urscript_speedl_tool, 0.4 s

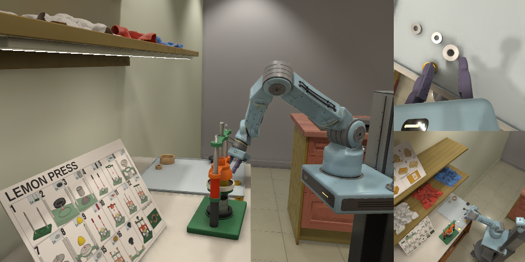R 135 437 1261, -51 81 -28, -47 1 88, 43. Base. Camera 495, 0 22 98, 100 -1 0

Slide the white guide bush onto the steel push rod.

speedl(in_tool([0.003, -0.002, 0.072, 0.00, 0.00, 0.00]), a=5)
rq_move(103)
set_base([0.000, 0.000, 0.000])
